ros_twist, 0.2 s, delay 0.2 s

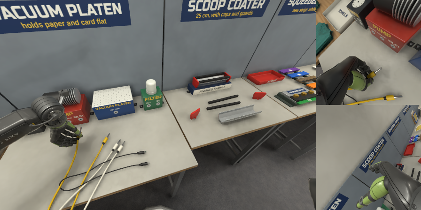R 498 -208 1431, 80 56 -19, 57 -82 -3, 96, tips 15 -12 123, 21 106 124, 4 106 125, -13 107 122, -28 104 102. L 465 311 901, 9 -41 -91, -8 -91 41, 8, tips 15 -37 124, 21 -62 125, 3 -60 125, -13 -56 122, -28 -57 109. Base. Camera 104 -10 1403, 71 -9 -69, -13 -99 0

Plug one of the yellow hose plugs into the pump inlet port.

right_twist: {linear: {x: 0.001, y: 0.002, z: 0.000}, angular: {x: 0.00, y: 0.00, z: 0.00}}
right_gripper: {position: 0.096}
right_thumb: {thumb_x: 0.000, thumb_y: 0.000, thumb_z: 0.000}
right_index: {index_x: 0.000, index_y: 0.000, index_z: 0.000}
right_middle: {middle_x: 0.000, middle_y: 0.000, middle_z: 0.000}
right_ring: {ring_x: 0.000, ring_y: 0.000, ring_z: 0.000}
right_little: {little_x: 0.000, little_y: 0.000, little_z: 0.000}
left_twist: {linear: {x: 0.014, y: 0.031, z: -0.035}, angular: {x: -0.16, y: 0.12, z: 0.26}}
left_gripper: {position: 0.000}
left_thumb: {thumb_x: 0.000, thumb_y: 0.000, thumb_z: 0.000}
left_index: {index_x: 0.000, index_y: 0.000, index_z: 0.000}
left_middle: {middle_x: 0.000, middle_y: 0.000, middle_z: 0.000}
left_ring: {ring_x: 0.000, ring_y: 0.000, ring_z: 0.000}
left_little: {little_x: 0.000, little_y: 0.000, little_z: 0.000}
cmd_vel: {linear: {x: 0.000, y: 0.000}, angular: {z: 0.00}}
